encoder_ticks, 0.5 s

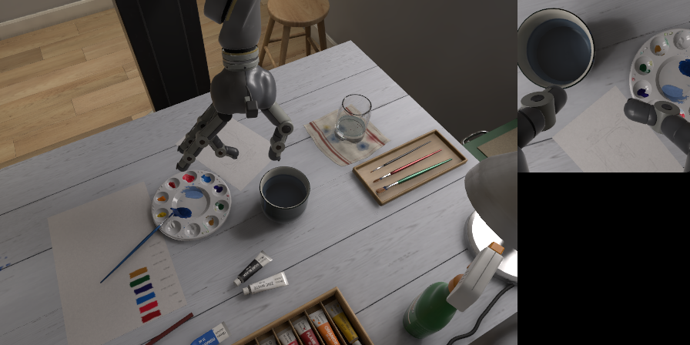R joints -19 35 -19 126 43 3 70, 569 -17 121, 32 -13 -94, -33 -94 1, 56, tips 0 -50 175, 30 124 157, 0 29 161, -30 125 157. Torso joints 798. Camera 965 -186 692, -51 24 -83, 46 89 -2
1827,2447,1833,3484,2537,2081,2849,56,0,-50,175,30,124,157,0,29,161,-30,125,157,798

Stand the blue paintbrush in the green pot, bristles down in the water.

1850,2544,1700,3396,2534,2175,2960,29,0,-30,158,30,124,157,0,22,160,-30,124,157,799
